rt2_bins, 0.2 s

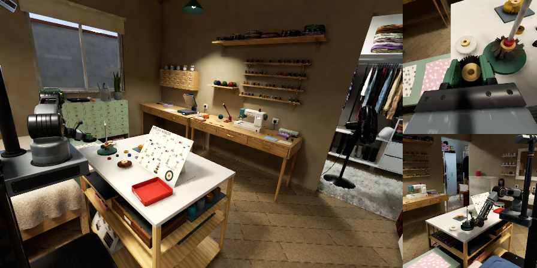R 371 504 900, 93 -3 -35, -4 -100 0, 38. Base. Camera -70 -1037 1428, 72 62 -31, 67 -74 8

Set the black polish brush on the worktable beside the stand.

0 127 129 95 128 128 129 176 128 128 128
